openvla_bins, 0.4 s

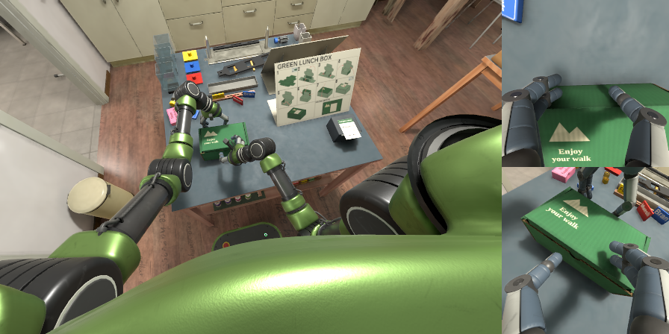R -101 -89 828, -42 -35 84, 67 -74 3, 71, tips 0 -44 146, 12 43 146, -12 45 147. L -175 -211 918, -2 32 95, 100 -4 3, 69, tips 0 44 145, 12 -43 147, -12 -42 147. Base. Camera 821, 0 -41 -91

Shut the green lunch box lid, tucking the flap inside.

128 129 130 120 124 132 138 128 128 128 128 128 128 128 128 128 128 128 127 129 128 128 141 128 128 128 128 128 128 128 128 128 128 128 128
